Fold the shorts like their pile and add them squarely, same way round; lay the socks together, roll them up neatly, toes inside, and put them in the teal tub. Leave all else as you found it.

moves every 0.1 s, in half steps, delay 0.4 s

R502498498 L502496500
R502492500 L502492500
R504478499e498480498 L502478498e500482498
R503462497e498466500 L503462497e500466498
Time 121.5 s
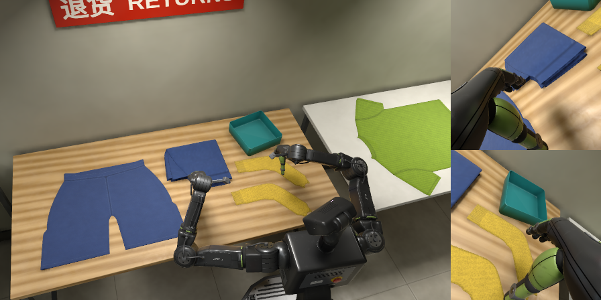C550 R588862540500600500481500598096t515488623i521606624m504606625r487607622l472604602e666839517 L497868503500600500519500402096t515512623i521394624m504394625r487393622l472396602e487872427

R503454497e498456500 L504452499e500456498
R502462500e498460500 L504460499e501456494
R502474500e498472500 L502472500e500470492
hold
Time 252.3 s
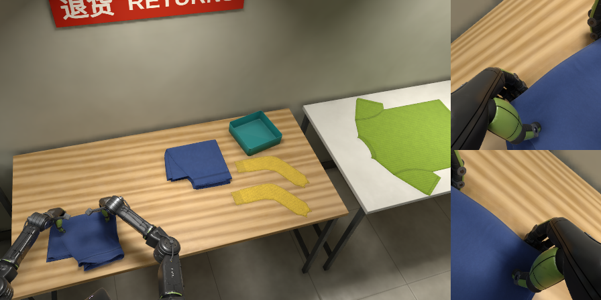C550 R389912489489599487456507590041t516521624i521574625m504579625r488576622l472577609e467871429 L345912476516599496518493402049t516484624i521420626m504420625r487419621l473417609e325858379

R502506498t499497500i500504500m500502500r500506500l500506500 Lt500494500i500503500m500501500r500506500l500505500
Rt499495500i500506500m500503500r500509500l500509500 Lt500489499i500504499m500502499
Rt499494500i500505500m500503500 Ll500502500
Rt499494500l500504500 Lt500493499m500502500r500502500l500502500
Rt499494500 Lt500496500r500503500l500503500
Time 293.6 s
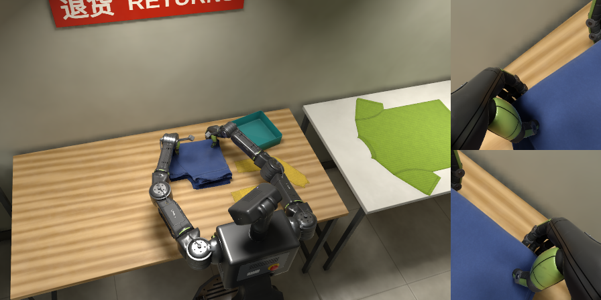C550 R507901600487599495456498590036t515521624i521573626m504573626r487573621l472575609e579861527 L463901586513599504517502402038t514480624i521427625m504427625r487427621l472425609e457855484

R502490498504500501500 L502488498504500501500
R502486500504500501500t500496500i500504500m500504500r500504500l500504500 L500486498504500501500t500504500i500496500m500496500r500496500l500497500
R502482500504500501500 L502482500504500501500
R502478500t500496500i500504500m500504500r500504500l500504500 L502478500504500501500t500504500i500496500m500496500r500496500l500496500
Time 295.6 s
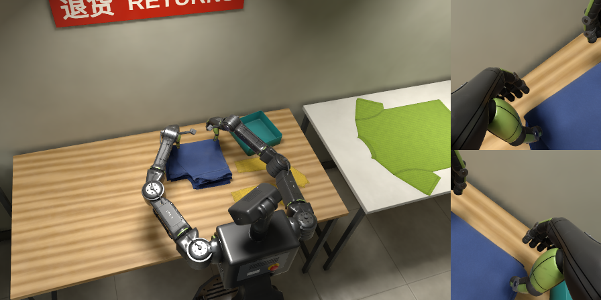C550 R508880596485599502457492590059t514510624i521584625m504584625r487585621l472587609e585856529 L465880583511599511517509402059t515490624i521416625m504416625r487416621l472413609e451847480

hold
hold
R501496496
hold
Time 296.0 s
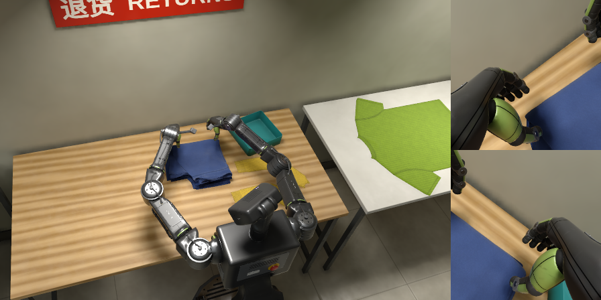C550 R509878596485599502457492590059t514510624i521584625m504584625r487585621l472587609e586855529 L465879582511599511517509402059t515490624i521416625m504416625r487416621l472413609e450844479

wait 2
R512496491500498500500 L512498481498500500500
R523494483500496498500 L525498464496500501500
R532494479500496498500 L531498456496502499500
R536494478502496498500 L535498454494502499500
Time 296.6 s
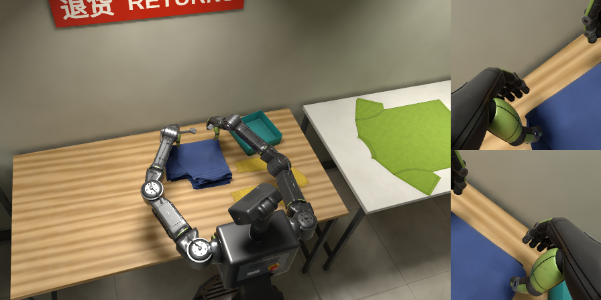C550 R508878596485599502457492590059t514510624i521584625m504584625r487585621l472587609e586855529 L465878582511599511517509402059t515490624i521416625m504416625r487416621l472413609e450844479

R542494477501494496500 L536502449494500499500
R545494472499494496500 L538502447494500499500
R547494469499494496500 L541504444492502500500
R550494469499494494500 L541502442492502500500
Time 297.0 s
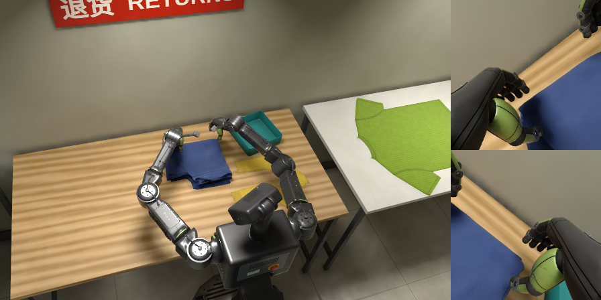C550 R513877592486599502454492589059t514510624i521584625m504584625r487585621l472587609e591856530 L470879575512599508516506402059t515490624i521416625m504416625r487416621l472413609e446844475

R556494465499492494500 L541504442489502498500
R559496463499492494500 L541506444489502498500
R563496462499492494500 L539508444490502500500
R565496459499492494500 L536508447490502500500e496492491
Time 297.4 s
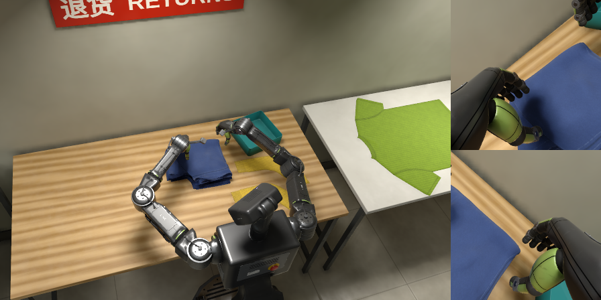C550 R523877586489599502450493586059t514510624i521584625m504584625r487585621l472587609e602859531 L478880563511599503516501401059t515490624i521416625m504416625r487416621l472413609e442844471

R566498457499492494500 L533508452489502498500
R568498457499492494500e566504484 L529508455489502498500
R570494456501492494500 L524506460491502498500
R572500456498492492500t501501500m500499500r500499500l500499500 L521512465490502500500
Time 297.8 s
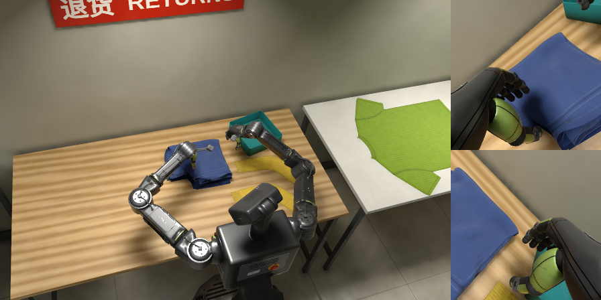C550 R537876579493600501445496583059t514510624i521584625m504584625r487585621l472587609e615861530 L487882551512599496515494401059t515490624i521416625m504416625r487416621l472413609e439844468

R572502456499490494500 L518514470492500500500
R572500456500490498500t500502500i500499500m501500500r500498500l500499500 L514512472494500499500
R572504454498490500500t500506500i499497500m500499500r500499500l500499500 L511514473
R570508454498490500500t500501500i500499500r500498500l500498500 L509516476496502499500
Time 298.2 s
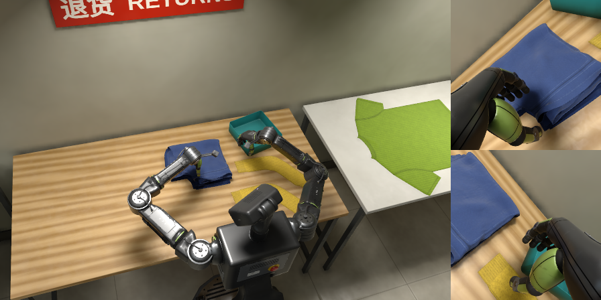C550 R552876569498600501440498580059t515510624i521584625m504584625r487585621l472587609e630863526 L493884542513598489514487402059t515490624i521416625m504416625r487416621l472413609e438842467

R568510457500490500500t500505500i500497500m500498500r500499500 L508516480496500499500
R566512457500492498500t500499500i500499500m500500501r500498500 L508516482496500501500
R563512460498492498500t500504500i500497500m500499500 L507516484
R559512463498492500500t500499500i500499500l500499500 L504514489498500498500
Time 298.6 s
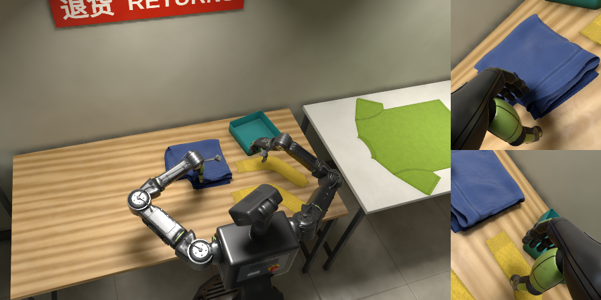C550 R566877561499600500435499576056t515512624i521583625m504584625r487583621l472585609e646864518 L496887536513598485513483402059t515490624i521416625m504416625r487416621l472413609e438843466

R556512463500494500500m500497499r500499500 L502512491498500498500
R552512466500494500500t500499500m500499500r500499500l500499500 L501512494498500498500
R545510470500494500500m500498500 L501512494498500500500
R538508475500496500500 L499510496498500500500
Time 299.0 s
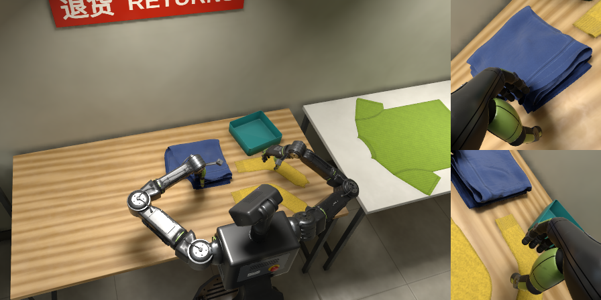C550 R583880551499600500429500571051t515515624i521580625m504582626r487581622l472583609e661863505 L498891532513597482513480403059t515490624i521416625m504416625r487416621l472413609e437845466

R521504485 L500506498
hold
R500498498 L498498498
hold
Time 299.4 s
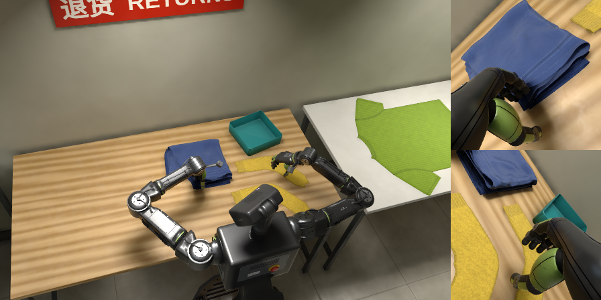C550 R594883544499600500426499568051t515514624i521580625m504580625r488580622l473582609e673857490 L498894531513597480513478403059t515490624i521416625m504416625r487416621l472413609e437846466

hold
hold
R498498498 L497498497
R498498498500498500500 L495498497
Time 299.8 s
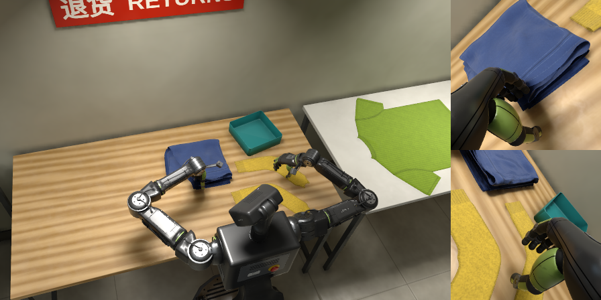C550 R595884543499600500426499567050t515514624i521580625m504580625r488580622l473582609e675855486 L498895531514597480513478403059t515490624i521416625m504416625r487416621l472413609e437847466

hold
hold
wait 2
L500500498
L499504496
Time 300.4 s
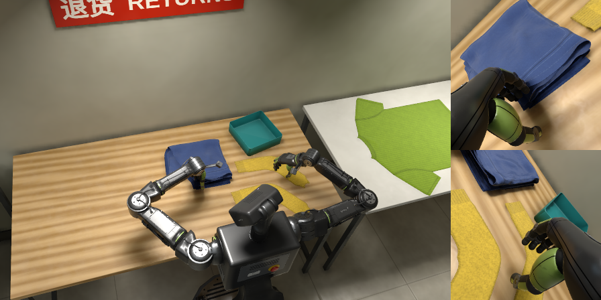C550 R595884543499600500425499567050t515514624i521580625m504580625r488580622l473582609e675855486 L498895531514597480513478403059t515490624i521416625m504416625r487416621l472413609e437847466

L499508496
L499508496
L499508496
L499508496
L500508498
L500508498
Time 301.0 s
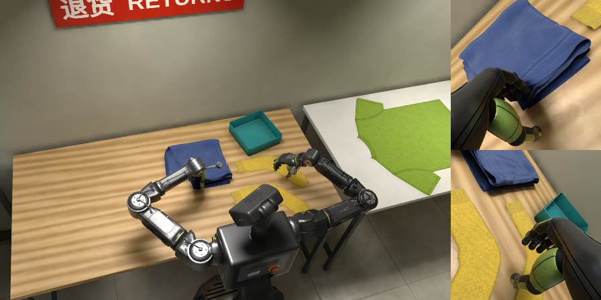C550 R595884543499600500425499567050t515514624i521580625m504580625r488580622l473582609e675855486 L498896531513597480513478403059t515490624i521416625m504416625r487416621l472413609e437848466

L499508496
L499508496
L499508496
L499508496
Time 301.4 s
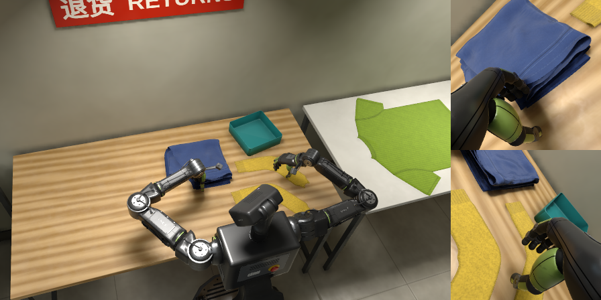C550 R595884543499600500425499567050t515514624i521580625m504580625r488580622l473582609e675855486 L498898531513597479513478403059t515490624i521416625m504416625r487416621l472413609e437849466

L500508498
L500506498
L499506496
L499508496m500499500
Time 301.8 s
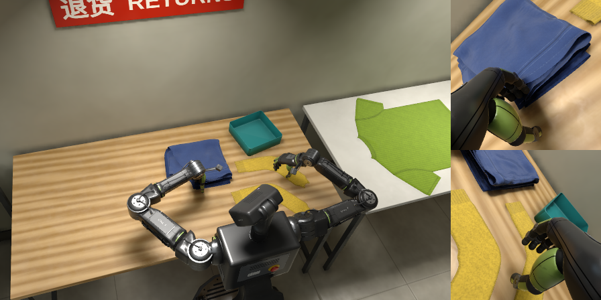C550 R595884543499600500425499567050t515514624i521580625m504580625r488580622l473582609e675855486 L498901531513597480513478403059t515490624i521416625m504416625r487416621l472413609e437850466

L500506498
L500498498
Li499499500
hold
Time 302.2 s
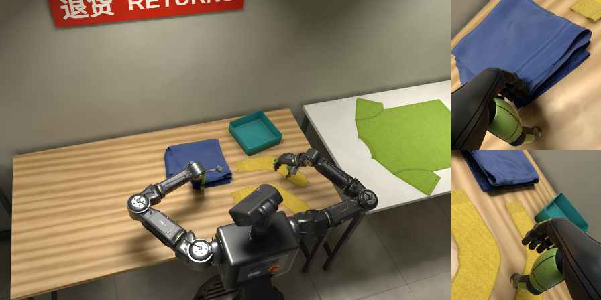C550 R595884543499600500425499567050t515514624i521580625m504580625r488580622l473582609e675855486 L498902530513597480513478403059t515490624i521416625m504416625r487416621l472413609e437851466

hold
Li500499500m500498500
Li500498500
L498498498
L498490498
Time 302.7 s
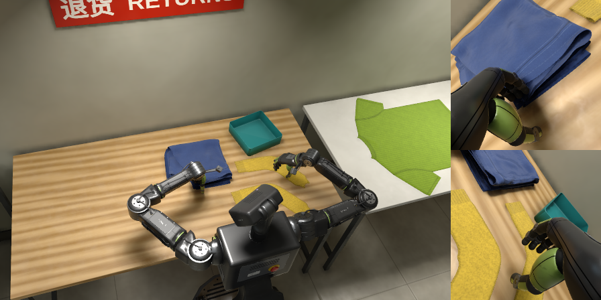C550 R595884543499600500425499567050t515514624i521580625m504580625r488580622l473582609e675855486 L498902531513597480513478403060t515490624i521416625m504416625r487416621l472413609e437851466

L498480498m500498501
L498472498i500500501m500499501
L500470498500500498500i500501500m500501500
L499470496
L497470497
L498472498502506500500m500501500
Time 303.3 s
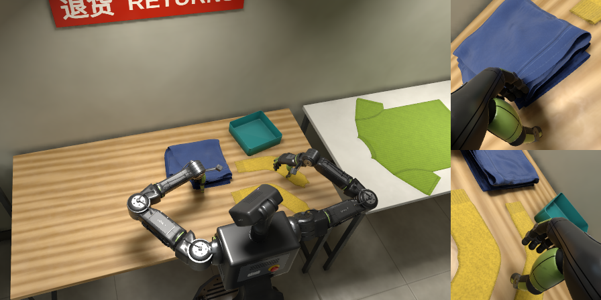C550 R595884543499600500425499567050t515514624i521580625m504580625r488580622l473582609e675855486 L498900531513597480513478403061t515491624i521415625m504414626r487416621l472413609e437850466

L500476500504512501500t500499500r500501500l500501500
L502478502507520503500i500501500m500501500
L507478505509526502500l500502500
L508480510510528500500t500495500i500503500m500501500l500501500
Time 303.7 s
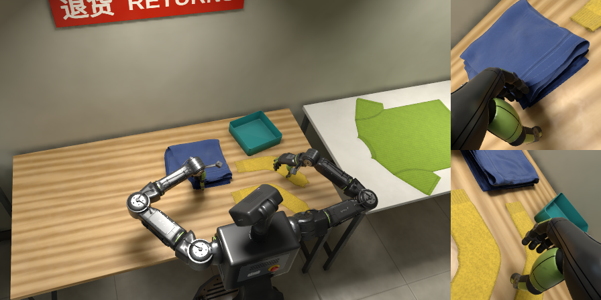C550 R595884543499600500425499567050t515514624i521580625m504580625r488580622l473582609e675855486 L498894530514597479512478403060t515491624i521416625m504415625r487416621l472413609e437848465

L511480514510530500500t500498500m500502500r500501500l500501500
L514482517511532502500t500496500
L515482521511534502500t501500500m500501500r500502500l500501500
L516484525511534502500t500501500m500501500e508496510
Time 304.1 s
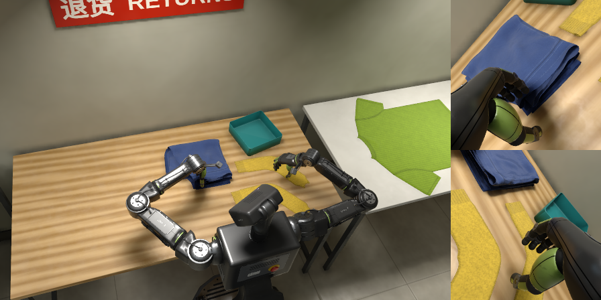C550 R595884543499600500425499567050t515514624i521580625m504580625r488580622l473582609e675855486 L499889532510598483497483402059t515490624i521416625m504416625r487416621l472415609e436846465

L518486527513534501500t500501500r500502500l500502500
L518488527513534501500t500495500i500502500m500501500
L518490525511534502500t500498500m500502500r500502500
L515492523511534502500t500496500i500502500
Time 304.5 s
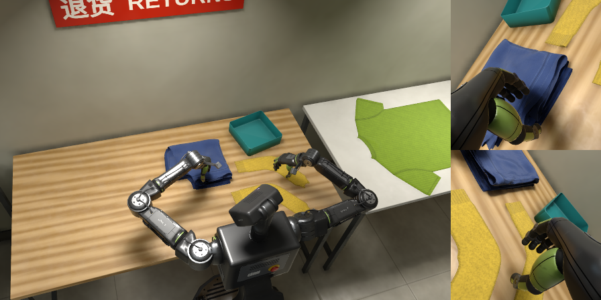C550 R595884543499600500425499567050t515514624i521580625m504580625r488580622l473582609e675855486 L502886537505599488472490404054t515487624i521419625m504418625r487418621l472416609e438847467

L513494522511534502500t500501500
L511496520508532500500
L510498518504530499500
L510500518500530500500
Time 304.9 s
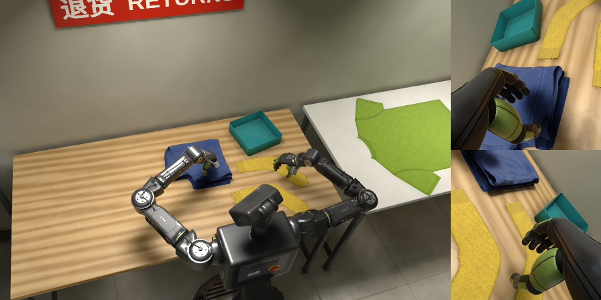C550 R595884543499600500425499567050t515514624i521580625m504580625r488580622l473582609e675855486 L506884543502600495451496413050t515484624i521420625m504419625r487419621l472418609e441847470

L510498518500530500500
L508500519500530500500
L508500517502528500500
L507500515502526500500
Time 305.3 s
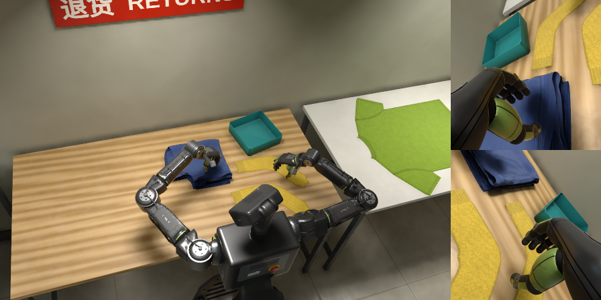C550 R595884543499600500425499567050t515514624i521580625m504580625r488580622l473582609e675855486 L509883549501600500429500429050t515485624i521421625m504420625r487420621l472418609e444850474

L507500515500526500500
L505502515500524500500
L505504513500522500500
L504504511500520500500
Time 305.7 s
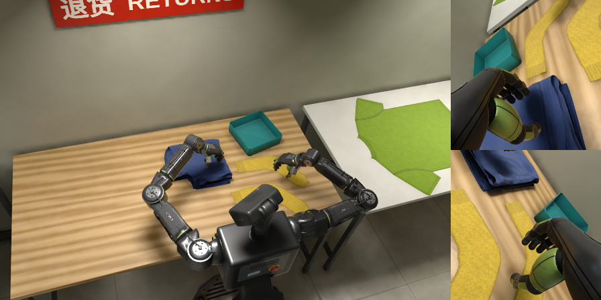C550 R595884543499600500425499567050t515514624i521580625m504580625r488580622l473582609e675855486 L511884553501600500417500444050t515485624i521421625m504420625r487420621l472418609e451852480

L504502509502518500500
L504502509502516500500
L502502508500514500500
L501502504
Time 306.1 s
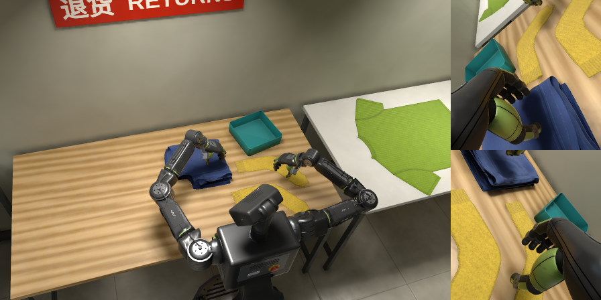C550 R595884543499600500425499567050t515514624i521580625m504580625r488580622l473582609e675855486 L512885557501600499407500463050t515485624i521421625m504420625r487420621l472418609e457853484

hold
hold
hold
B500493500
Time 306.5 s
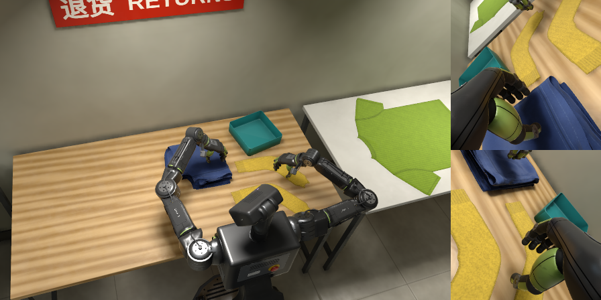C550 R595884543499600500425499567050t515514624i521580625m504580625r488580622l473582609e675855486 L513886559501600499404501473050t515485624i521421625m504420625r487420621l472418609e463853488

L500498498500502500500 B500481500
B500468500
L510496500500500502500 B499458499
B499452499
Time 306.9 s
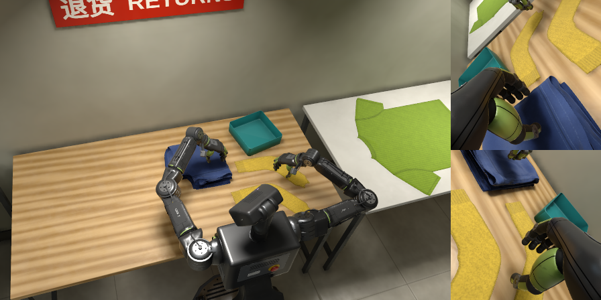C550 R595884543499600500425499567050t515514624i521580625m504580625r488580622l473582609e675855486 L513886559501600500404501473050t515485624i521421625m504420625r487420621l472418609e464853488

B500451499
L498498498 B500455499
B500463499
B500475500
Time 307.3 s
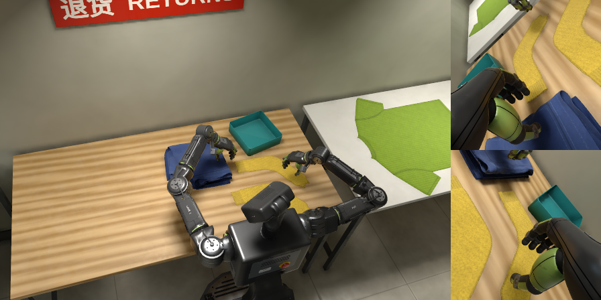C550 R610884547499600500426500567050t515514624i521580625m504580625r488580622l473582609e687855490 L528886564501600500403501474050t515485624i521421625m504420625r487420621l472418609e476853492

B500489500
hold
hold
hold
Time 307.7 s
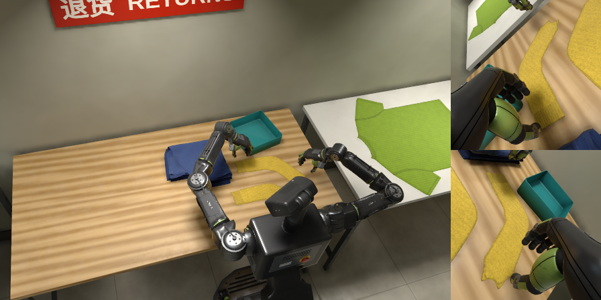C550 R627884553499600500426499567050t515514624i521580625m504580625r488580622l473582609e706855496 L545886570500600500403500474050t515485624i521421625m504420625r487420621l472418609e495853498

hold
hold
hold
hold
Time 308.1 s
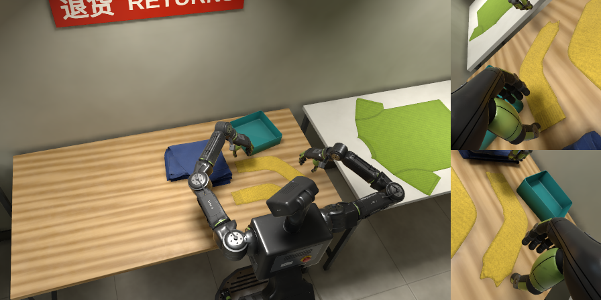C550 R628883553499600500426499567050t515514624i521580625m504580625r488580622l473582609e708855497 L546886570501600500403501474050t515485624i521421625m504420625r487420621l472418609e497853499

hold
hold
R499508496 L500506498
R501518494502500502500 L500516498502500498500
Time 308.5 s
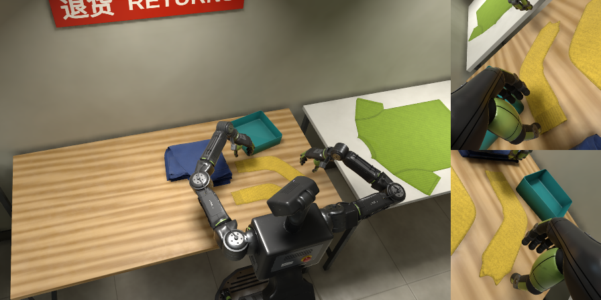C550 R629884553499600500426499567050t515514624i521580625m504580625r488580622l473582609e708855496 L547886570500600500403500474050t515485624i521421625m504420625r487420621l472418609e498853499

R501526494 L500524498
R501530494502500502500 L498528498502500498500
R500534492 L498532498501500496500
R500538492502500502500 L497534497
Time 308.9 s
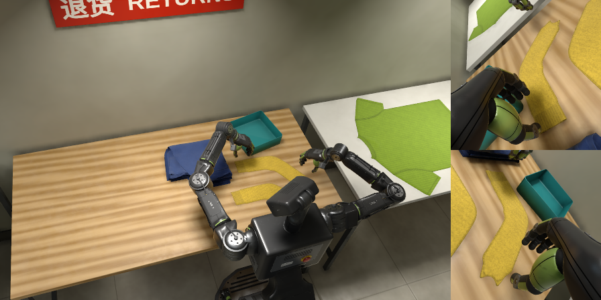C550 R629885553499600500426499567050t515514624i521580625m504580625r488580622l473582609e709855496 L547887570501600500403501474050t515485624i521421625m504420625r487420621l472418609e497853499

R498540492503500503500 L499536496501500496500
R500538492503500503500 L500534498
R500536492502500502500 L498532498502500498500
R501532494502500502500 L498530498502500498500
